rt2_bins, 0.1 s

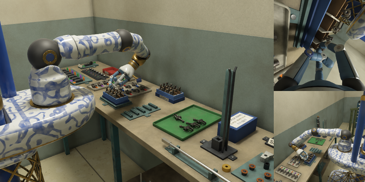R 440 224 63, -80 5 -60, -60 7 80, 17, tips 0 26 98, 9 4 144, -12 5 145. Base. Camera -178 -898 539, 53 77 -37, 81 -58 -4

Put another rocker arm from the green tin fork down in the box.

0 128 128 128 128 128 128 221 128 128 128 129 129 128 127 129 128 128 128 128
